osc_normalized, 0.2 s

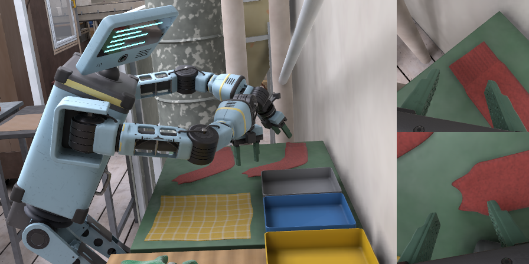R 567 14 61, -1 1 -100, 95 31 -1, 62. L 758 264 64, 50 28 -82, 47 -88 -1, 59. Base. Camera 321 -1675 720, 5 95 -30, 99 -8 -9

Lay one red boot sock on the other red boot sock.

[0.016, 0.028, -0.130, 0.000, 0.000, 0.000, -0.13, 0.077, 0.058, -0.131, 0.001, -0.014, 0.000, -0.07, 0.000, 0.000, 0.000]
